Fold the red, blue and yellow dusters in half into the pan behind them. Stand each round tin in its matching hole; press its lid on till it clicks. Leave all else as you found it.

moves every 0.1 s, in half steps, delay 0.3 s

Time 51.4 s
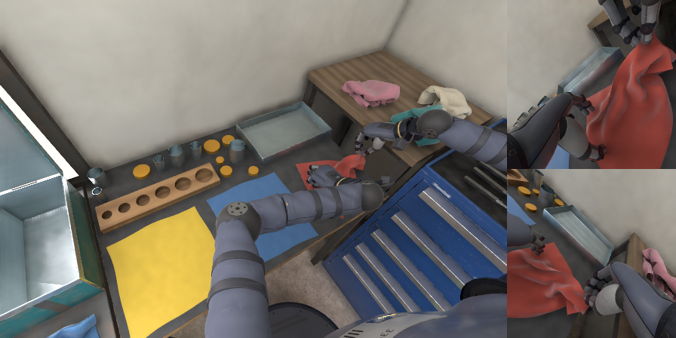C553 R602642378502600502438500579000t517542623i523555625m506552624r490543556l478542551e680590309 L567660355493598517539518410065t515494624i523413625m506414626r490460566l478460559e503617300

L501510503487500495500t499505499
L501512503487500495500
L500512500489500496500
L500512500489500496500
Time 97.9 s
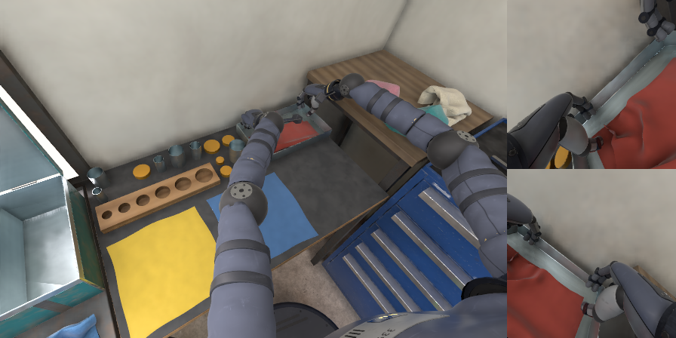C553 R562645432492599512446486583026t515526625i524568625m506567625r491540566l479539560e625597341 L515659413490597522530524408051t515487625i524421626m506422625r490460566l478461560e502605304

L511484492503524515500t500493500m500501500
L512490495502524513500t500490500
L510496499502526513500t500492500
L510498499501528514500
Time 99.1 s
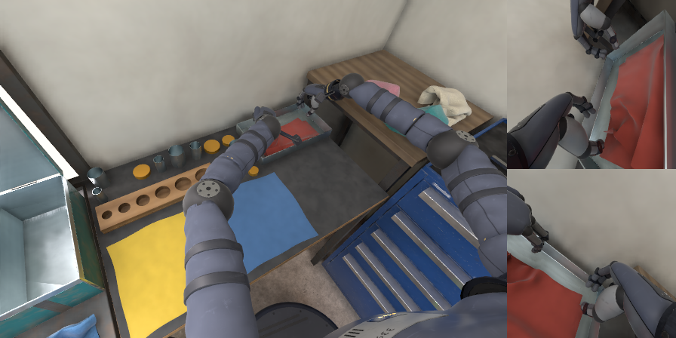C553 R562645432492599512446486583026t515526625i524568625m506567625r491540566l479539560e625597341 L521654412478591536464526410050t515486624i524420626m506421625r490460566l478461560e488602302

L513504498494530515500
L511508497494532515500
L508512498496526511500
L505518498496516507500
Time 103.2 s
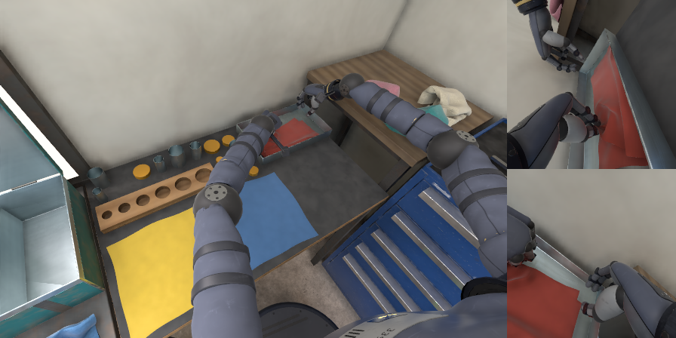C553 R562645432492599512446486583026t515526625i524568625m506567625r491540566l479539560e625597341 L525660411477589538435515426000t514460626i525452625m506451627r490460566l478461560e493605303

Lr500500497l501499497
L500504500r500500497l501500497
Lr500500497
L503504499r500500497l500500498
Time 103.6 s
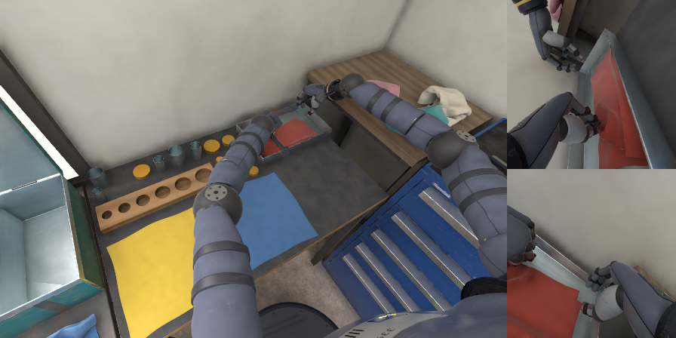C553 R562645432492599512446486583026t515526625i524568625m506567625r491540566l479539560e625597341 L525660411477589538435515426000t515459626i525453625m508452626r490460563l479460557e492605303

Lr500500497l500500498
Ll500500498
Lr500499497l500499498
L503504499l500499498
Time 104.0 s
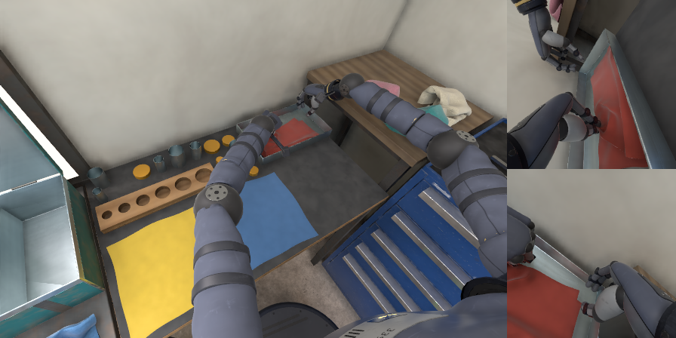C553 R562645432492599512446486583026t515526625i524568625m506567625r491540566l479539560e625597341 L525660411477589538435515426000t515459626i525454624m508452626r490460559l479461553e493605303

hold
Lr499499499l500499499
Ll500499499
L503504499r500498499
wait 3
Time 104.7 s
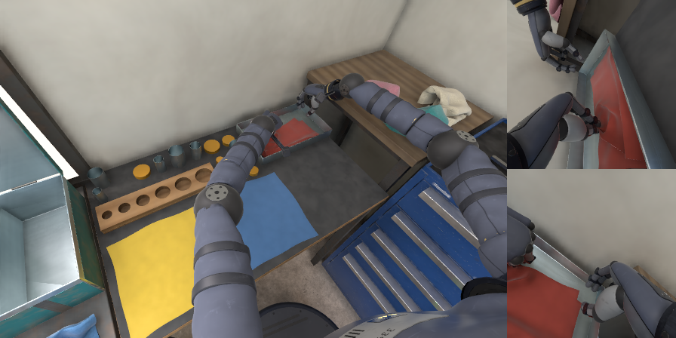C553 R562645432492599512446486583026t515526625i524568625m506567625r491540566l479539560e625597341 L526660411477589538435515426000t515459626i525454624m508452626r490459557l478459551e493605303

L503504499
hold
hold
hold
L503504499
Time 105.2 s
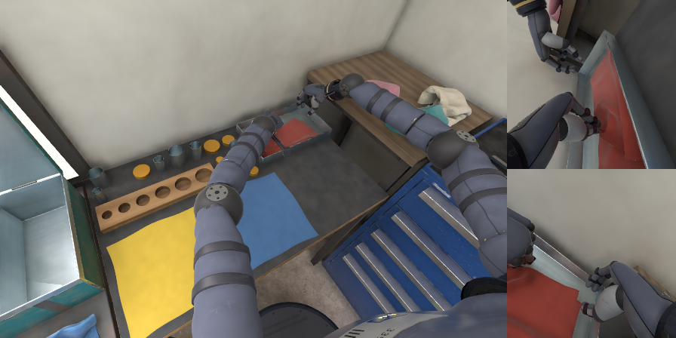C553 R562645432492599512446486583026t515526625i524568625m506567625r491540566l479539560e625597341 L526660411477589538435515426000t515459626i524454624m508452626r490457556l478459551e493605303

hold
L500504500
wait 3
L498500499
L496496498
L495490497
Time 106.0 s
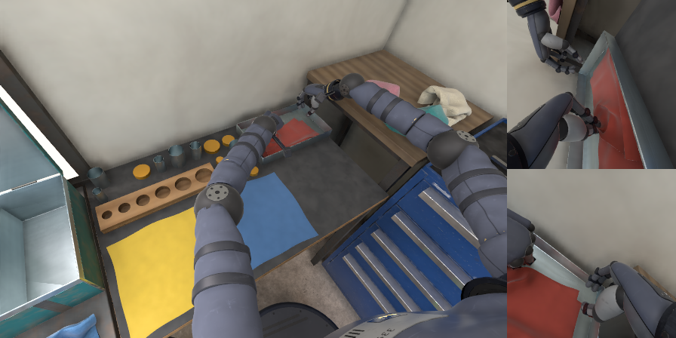C553 R562645432492599512446486583026t515526625i524568625m506567625r491540566l479539560e625597341 L527660411477589538435515426000t515459626i524454624m508452626r490457556l478459551e493605303

L495484497
L494482494
L496482495
L495482497
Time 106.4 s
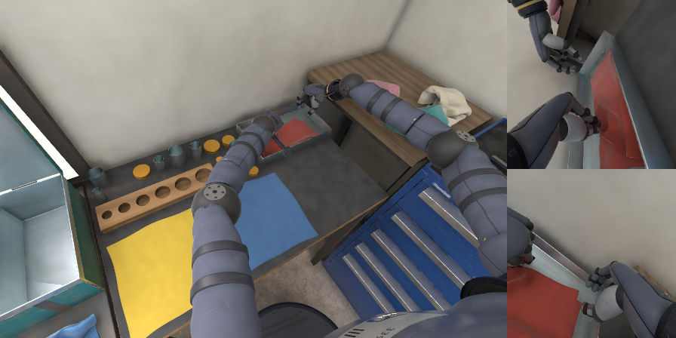C553 R562646432492599512446486583026t515526625i524568625m506567625r491540566l479539560e625597341 L526659411477590538435515426000t515459626i525454624m508452626r490457556l478459551e491604303

L495482497
L496486495
L497490496
L498494499e495490497
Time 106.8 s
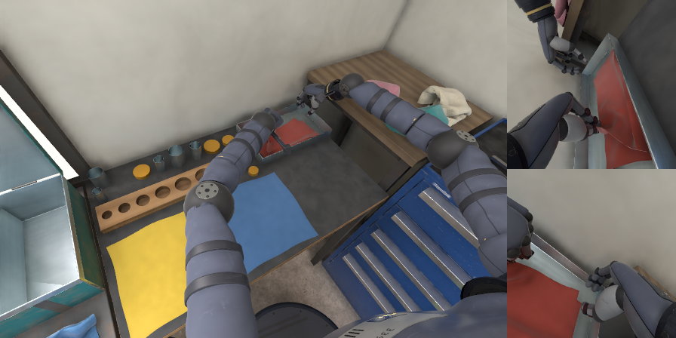C553 R562645432492599512446486583026t515526625i524568625m506567625r491540566l479539560e625597341 L525655410477589538435515426000t515459626i525454624m508452626r490457556l478459551e487602302

hold
hold
hold
hold
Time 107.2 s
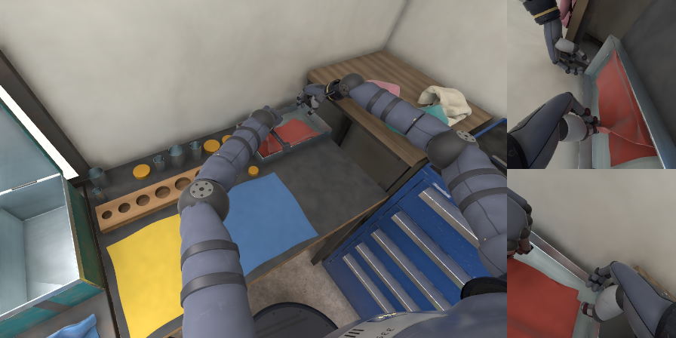C553 R562645432492599512446486583026t515526625i524568625m506567625r491540566l479539560e625597341 L524653409477589538435515426000t515459626i525454624m508452626r490457556l478459551e486600302

R497500501502502501500t500504499i500499500
R496502503504504502500t501510498i499496499m500497499r499500498l500500499
R494508506509508505500t500504499i500499500m500499500r499500500l499500500
R490510510512510507500t500508498i500497499m500496499r500500498l500500499
R489514512514512508500t499497501i500499501m500499501r500500501l500500501
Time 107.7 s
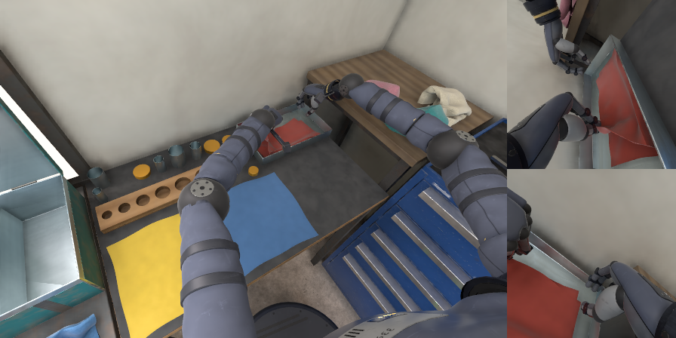C553 R562646432491599513447484583022t515530624i524566625m506567625r490540566l479539559e626597341 L524653409477589538435515426000t515459626i525454624m508452626r490457556l478459551e486600302

R486514513514512508500t500501500i500499500m500499500l501500500
R487518511512510507500t500495502m500500501l500500501
R487518511511508506500
R487518511509508505500t500497500
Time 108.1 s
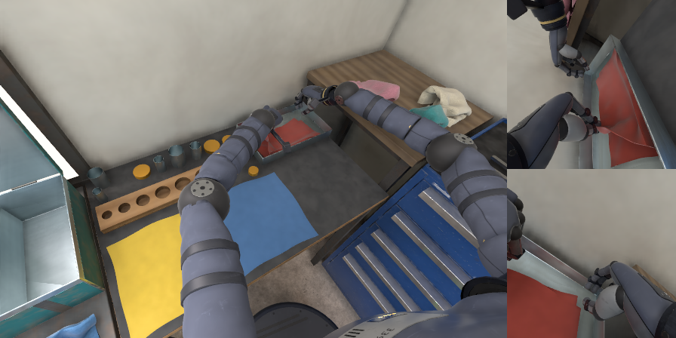C553 R559648435488596523455474585017t515532624i524564625m506564625r490540566l479539559e626600341 L524653409477589538435515426000t515459626i525454624m508452626r490457556l478459551e486600302

R487518511507506504500
R488520509
R488520509
R489522508
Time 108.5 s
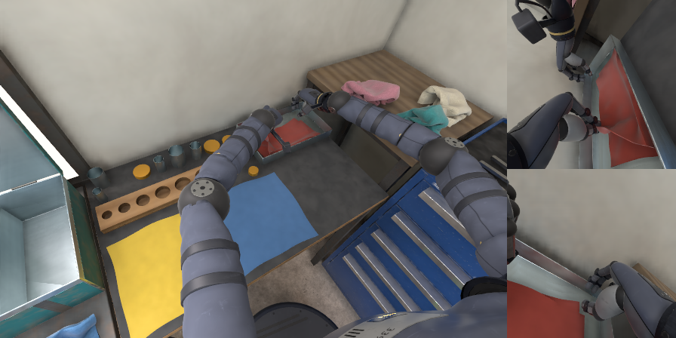C553 R556653438486594531461466586020t515529624i524564625m506564625r490540566l478539560e623603341 L524653409477589538435515426000t515459626i525454624m508452626r490457556l478459551e486600302

R493522505
R496522503
R499518502
R500512500
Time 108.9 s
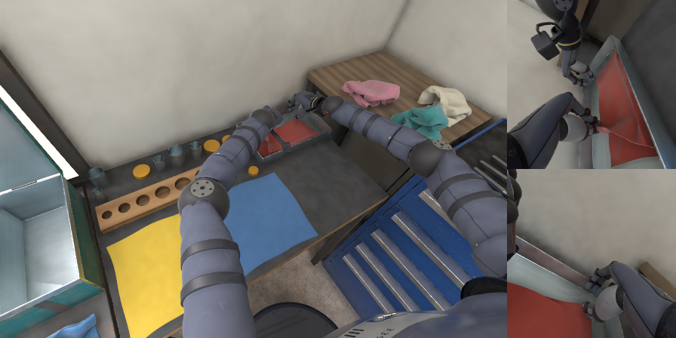C553 R554657440486594531461466586020t515529624i524564625m506564625r490540566l478539560e618606341 L524653409477589538435515426000t515459626i525454624m508452626r490457556l478459551e486600302

R500508500
hold
Rt500499501
hold
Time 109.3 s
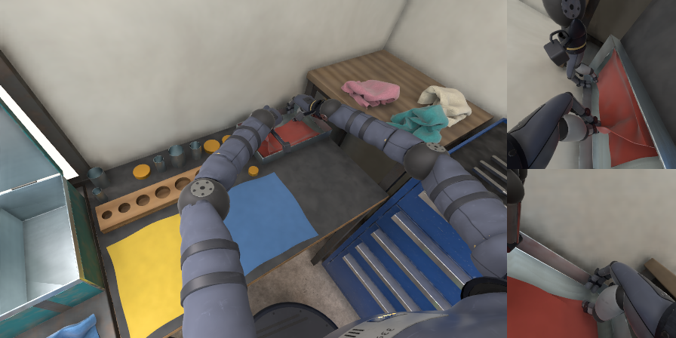C553 R554660440486594531461466586019t515530624i524564625m506564625r490540566l478539560e616607340 L524653409477589538435515426000t515459626i525454624m508452626r490457556l478459551e486600302

hold
Rt500497501
L498502499
Rt500496501 L494504499
L490506497
Rt500495501 L490508497
L490508497
